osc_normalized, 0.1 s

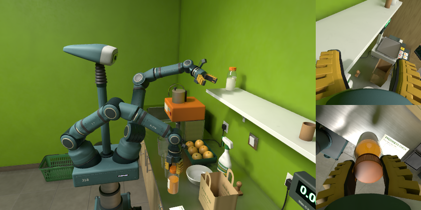R 327 360 1120, -1 0 -100, 73 69 -1, 38. L 108 624 1537, 86 39 -34, 41 -91 0, 71. Camera 1217 90 1808, -92 19 -33, 19 98 1

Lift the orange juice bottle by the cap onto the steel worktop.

[-0.015, 0.029, -0.064, 0.000, 0.000, 0.000, 0.34, -0.100, 0.109, 0.085, -0.013, 0.019, 0.161, -0.61]
